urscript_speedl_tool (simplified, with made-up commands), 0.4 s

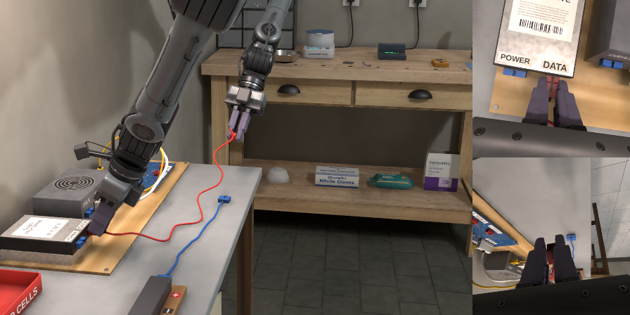R -3 459 1503, -29 81 -51, 94 15 -30, 14. L -263 513 1086, -45 89 7, 17 0 99, 14. Base. Camera 562, 0 33 95, 100 0 0

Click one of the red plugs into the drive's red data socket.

right: speedl(in_tool([0.000, 0.000, 0.000, 0.00, 0.00, 0.00]), a=5)
right: rq_move(255)
left: speedl(in_tool([-0.084, -0.002, -0.025, 0.00, -0.14, 0.06]), a=5)
left: rq_move(255)
set_base([0.003, 0.000, -0.006])
